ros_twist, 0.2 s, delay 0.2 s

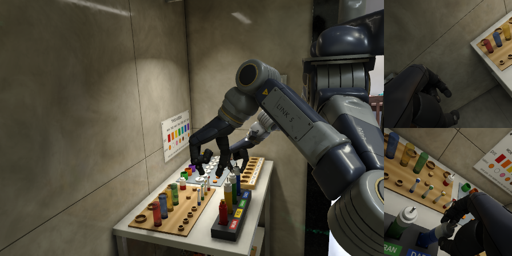R 370 -143 137, 4 1 -100, 98 -17 4, 19, tips 13 30 124, 23 64 125, 6 64 125, -10 43 56, -22 42 51. L 342 277 303, 0 0 -100, -100 1 0, 14, tips 15 -27 124, 15 -67 126, 6 -44 74, -10 -40 66, -21 -39 60. Base. Camera 154 843 545, 36 -90 -23, -93 -36 -6

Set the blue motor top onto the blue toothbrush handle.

right_twist: {linear: {x: 0.000, y: 0.002, z: 0.005}, angular: {x: 0.00, y: 0.00, z: 0.02}}
right_gripper: {position: 0.023}
right_thumb: {thumb_x: -0.004, thumb_y: -0.034, thumb_z: 0.006}
right_index: {index_x: 0.000, index_y: 0.023, index_z: 0.005}
right_middle: {middle_x: 0.000, middle_y: 0.022, middle_z: 0.006}
right_ring: {ring_x: 0.000, ring_y: 0.000, ring_z: 0.000}
right_little: {little_x: 0.000, little_y: 0.000, little_z: 0.000}
left_twist: {linear: {x: 0.000, y: 0.002, z: 0.000}, angular: {x: 0.00, y: 0.00, z: 0.00}}
left_gripper: {position: 0.014}
left_thumb: {thumb_x: 0.000, thumb_y: 0.000, thumb_z: 0.000}
left_index: {index_x: 0.000, index_y: 0.000, index_z: 0.000}
left_middle: {middle_x: 0.000, middle_y: 0.000, middle_z: 0.000}
left_ring: {ring_x: 0.000, ring_y: 0.000, ring_z: 0.000}
left_little: {little_x: 0.000, little_y: 0.000, little_z: 0.000}
cmd_vel: {linear: {x: 0.000, y: 0.000}, angular: {z: 0.00}}
